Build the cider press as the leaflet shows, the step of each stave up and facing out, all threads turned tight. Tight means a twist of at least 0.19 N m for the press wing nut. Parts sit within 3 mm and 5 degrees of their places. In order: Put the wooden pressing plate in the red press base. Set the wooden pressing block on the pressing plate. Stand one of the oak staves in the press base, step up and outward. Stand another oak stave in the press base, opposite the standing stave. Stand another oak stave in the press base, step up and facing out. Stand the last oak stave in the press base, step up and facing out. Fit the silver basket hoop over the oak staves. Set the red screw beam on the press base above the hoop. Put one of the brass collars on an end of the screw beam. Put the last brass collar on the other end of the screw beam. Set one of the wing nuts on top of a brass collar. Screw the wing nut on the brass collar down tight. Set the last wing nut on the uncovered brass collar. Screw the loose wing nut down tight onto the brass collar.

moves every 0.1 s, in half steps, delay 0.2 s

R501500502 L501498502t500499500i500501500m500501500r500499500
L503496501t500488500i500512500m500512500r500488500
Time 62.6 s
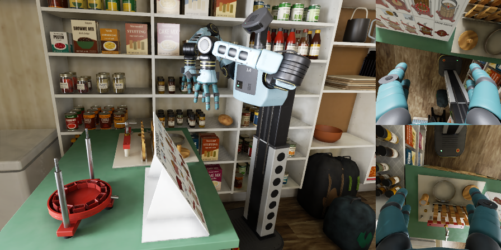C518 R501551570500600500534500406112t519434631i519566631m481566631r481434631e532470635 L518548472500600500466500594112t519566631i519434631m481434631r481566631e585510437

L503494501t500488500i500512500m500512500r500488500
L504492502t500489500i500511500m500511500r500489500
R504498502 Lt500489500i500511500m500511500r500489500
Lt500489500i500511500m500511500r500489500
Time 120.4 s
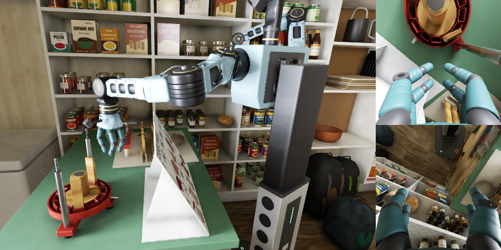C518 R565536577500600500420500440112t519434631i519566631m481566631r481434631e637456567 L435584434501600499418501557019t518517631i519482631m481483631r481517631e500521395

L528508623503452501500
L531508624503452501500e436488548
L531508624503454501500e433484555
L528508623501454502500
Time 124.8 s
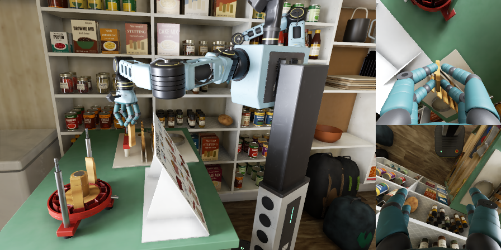C518 R565536577500600500420500440112t519434631i519566631m481566631r481434631e637455567 L440568461500600501413499550001t518511628i519493628m481489630r481509630e488518402

L480480385498548501500t500486492i500521485m500532479r500468478e542512476
L479480388498548501500t500492496i500512492m500524486r500476486e535508481
L479482388498548501500t500499499i500504497m500516492r500484492e530504484
L476482390498548501500t500505502i500495502m500506497r500494497e524490486
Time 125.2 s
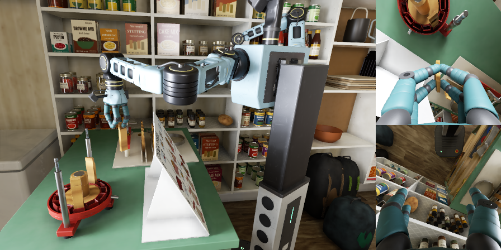C518 R565536577500600500420500440112t519434631i519566631m481566631r481434631e637456567 L436565442500600501430499572000t518507627i519497626m481490630r481509630e496520397

L470480392498548501500t500508503i500491504m500502499r500498499e517478489
L464480394498548501500t500506502
L458480396498548501500t500492497i500510495m500518491r500482491
L450480398498548501500t500479489i500528482m500532479r500468479
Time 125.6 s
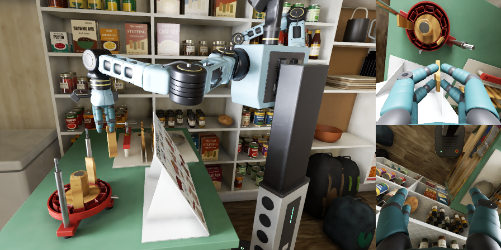C518 R565536577500600500420500440112t519434631i519566631m481566631r481434631e637455567 L431562424500600501453499588006t518513629i519491628m481489630r481510630e501519394

L445480402498548501500t500475485i500533474m500538471r500462470
L440480405497548502500t500483490i500524482m500535475r500465475e454484524
L437480407497548502500t500490494i500516489m500528483r500472482
L436480413498546504500t500496498i500507496m500520490r500480490
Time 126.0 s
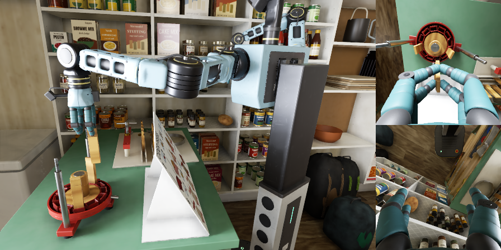C518 R565536577500600500420500440112t519434631i519566631m481566631r481434631e637455567 L422559407501600501479499598000t518507627i519498625m481490630r481508630e498515395

L439484421498544504500t500502501i500498500m500511495r500489495
L452494436499536503500t500508503i500489504m500502499r500498499
L469508458498528501500
L484514477497518502500t500499500i500500501m500510496r500490496
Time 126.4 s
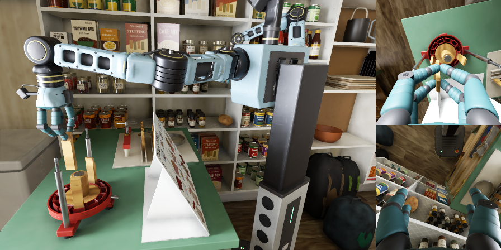C518 R565536577500600500420500440112t519434631i519566631m481566631r481434631e637455567 L412556392500600501505499600000t518509628i519496626m481489630r481509630e488512401

L495510489497510502500t500485493i500521489m500526486r500474485
Lt501475486i500534476m500538473r500463472
Lm500538472r500462471
Lt500486492i500520486m500532479r500468478
